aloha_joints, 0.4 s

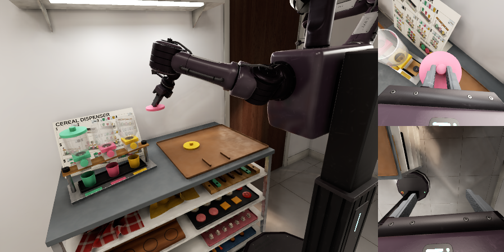R joints 7 144 -8 102 -78 52 97, 361 -469 1210, 0 0 -100, 7 -100 0, 110. L joints 124 53 -119 93 -78 -19 -16, 614 403 1115, 50 40 -77, 63 -78 0, 22. Torso joints 744. Base. Camera -354 678 1355, 84 -40 -36, -45 -89 -8
[2.166, 0.933, -2.068, 1.632, -1.359, -0.335, -0.272, 0.20, 0.126, 2.506, -0.132, 1.786, -1.359, 0.911, 1.694, 1.00, 0.744, 0.000, 0.000, 0.000]

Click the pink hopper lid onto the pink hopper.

[2.307, 0.966, -2.194, 1.492, -1.448, -0.290, -0.248, 0.00, 0.125, 2.506, -0.132, 1.785, -1.359, 0.911, 1.694, 1.00, 0.745, 0.000, 0.000, 0.000]
